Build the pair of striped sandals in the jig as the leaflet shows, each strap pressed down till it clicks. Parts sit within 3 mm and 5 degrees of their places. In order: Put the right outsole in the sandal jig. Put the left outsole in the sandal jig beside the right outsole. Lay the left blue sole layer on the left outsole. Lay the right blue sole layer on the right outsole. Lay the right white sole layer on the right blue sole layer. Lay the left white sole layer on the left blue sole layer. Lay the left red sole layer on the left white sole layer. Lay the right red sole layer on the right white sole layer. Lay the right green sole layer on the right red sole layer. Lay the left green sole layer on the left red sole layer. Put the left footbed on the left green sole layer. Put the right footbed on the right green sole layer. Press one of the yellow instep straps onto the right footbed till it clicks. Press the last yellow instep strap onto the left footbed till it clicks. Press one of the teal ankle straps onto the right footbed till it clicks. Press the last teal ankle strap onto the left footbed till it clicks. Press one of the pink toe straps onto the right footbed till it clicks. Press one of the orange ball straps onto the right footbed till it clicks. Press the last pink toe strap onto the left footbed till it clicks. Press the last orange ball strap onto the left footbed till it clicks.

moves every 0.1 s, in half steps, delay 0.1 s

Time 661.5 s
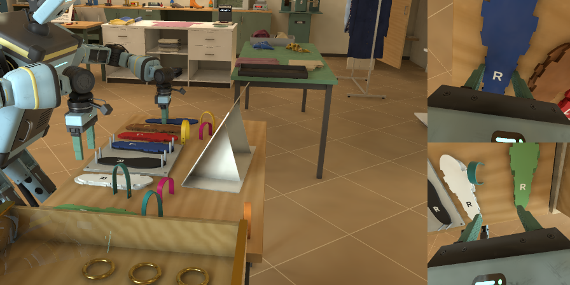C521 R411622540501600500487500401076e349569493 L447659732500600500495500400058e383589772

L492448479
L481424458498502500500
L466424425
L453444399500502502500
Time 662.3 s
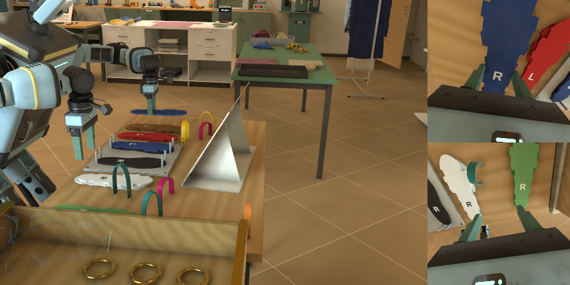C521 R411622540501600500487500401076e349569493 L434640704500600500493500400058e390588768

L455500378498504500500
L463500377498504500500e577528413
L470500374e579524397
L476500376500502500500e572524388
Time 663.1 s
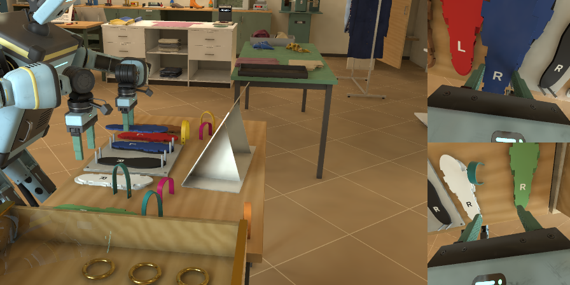C521 R411622540501600500487500401076e349569493 L420640650500600500489500401058e421597726

L506500375498504500500e519498375
L508498374e509496380
L506500389498502500500e500494393
L506500407
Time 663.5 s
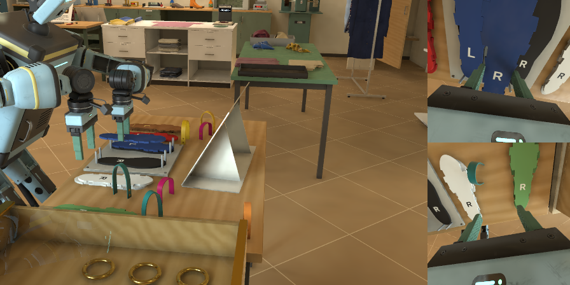C521 R411622540501600500487500401076e349569493 L421639622500600500487500401058e427596698

L506500441498502498500
L503502474
L503504492
L502506498
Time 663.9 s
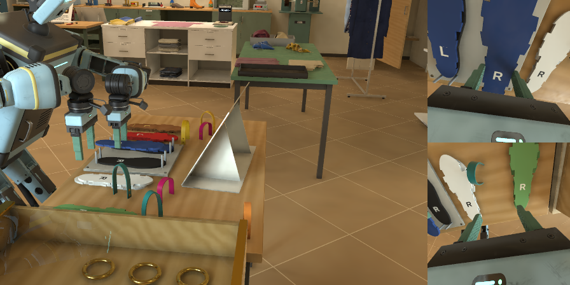C521 R411622540501600500487500401076e349569493 L421640608500600500486500401058e425595685

L502506500
hold
hold
hold
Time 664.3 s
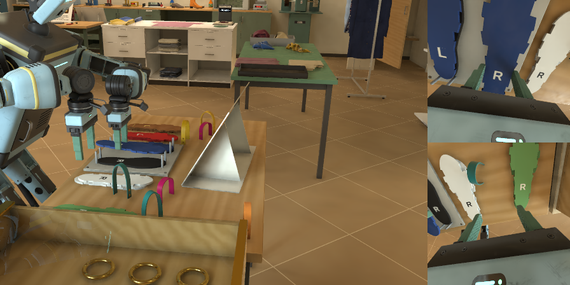C521 R411622540501600500487500401076e349569493 L422641607500600499486499401058e425595684

hold
L500500498
L500502498502498498500
L502508496
L502514496502498498500
L502524498
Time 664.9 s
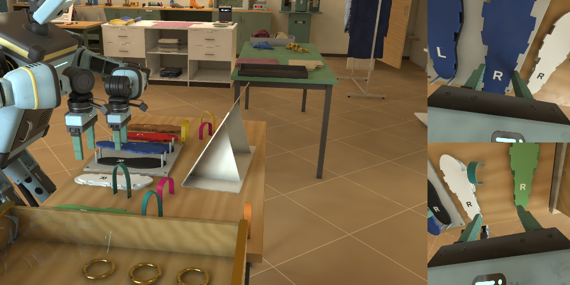C521 R411622540501600500487500401076e349569493 L422641607501600500487500401058e425595684

L500532500
L500538502
L500538502
L500536500
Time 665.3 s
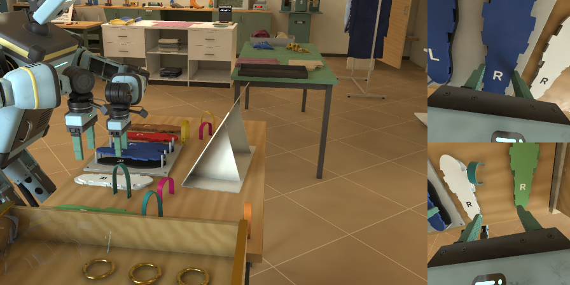C521 R411622540501600500487500401076e349569493 L422648606502600500487501401058e424599683

L500528500
L500518500
L500510500
L500506500
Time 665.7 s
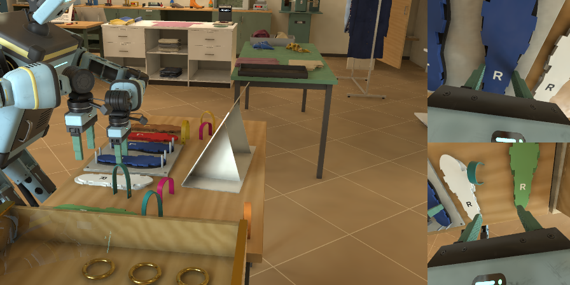C521 R411622540501600500487500401076e349569493 L422654606503600500487501401058e423602684

hold
hold
L500500500500500500500
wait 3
L500500500500500500518
hold
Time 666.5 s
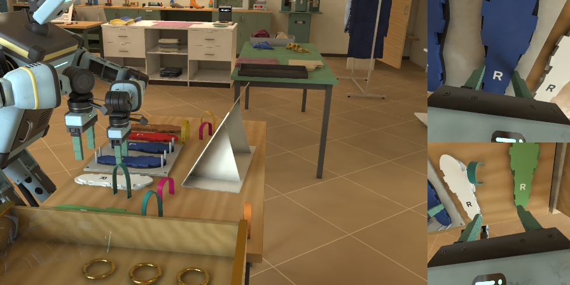C521 R411622540501600500487500401076e349569493 L422654606503600500487501401058e423602684

hold
hold
R500500502 L500498500
R501500510 L500492502
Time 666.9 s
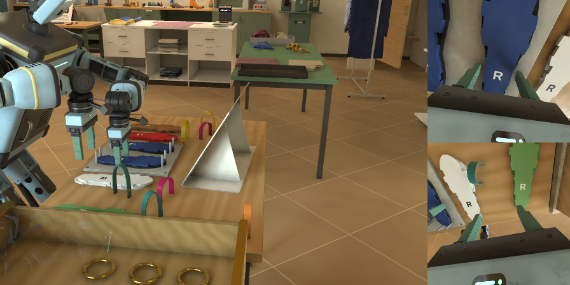C521 R411622540501600500487500401076e349569493 L422654606503600500487501401076e423602684

R501500530 L501472510
R504500560 L503440530
R508504590 L506410558500500502500
R510514612e595484538 L512390591e525428586
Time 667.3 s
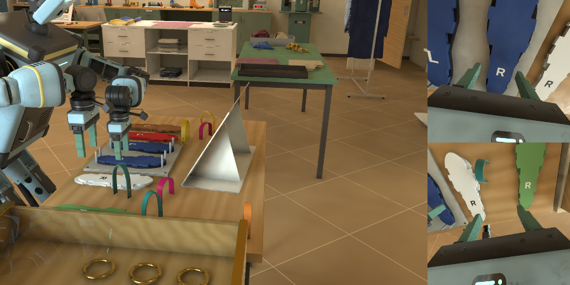C521 R411622547501600500487500401076e354568494 L422647609503600500487501401076e425599686

R510532614498500502500e600490547 L513390617e522408614
R508562590e583510543 L512414629e506414628
R504584560e560530534 L512444633500500502500e487446636
R503580528e530534517 L512472633e470478634
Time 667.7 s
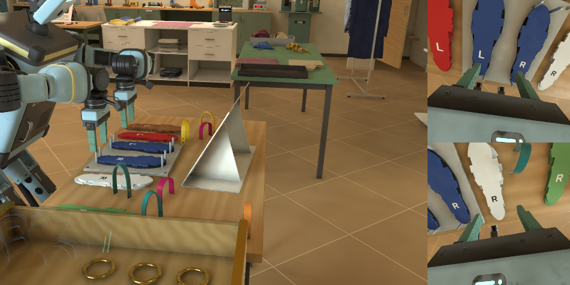C521 R413630570500600499488499401076e375567503 L425626633502600500487500401076e428583709

R501562508e511528507 L513492635e456496634
R500532500 L513500635e444500629
R500512500 L513502635e431498626
L511502636
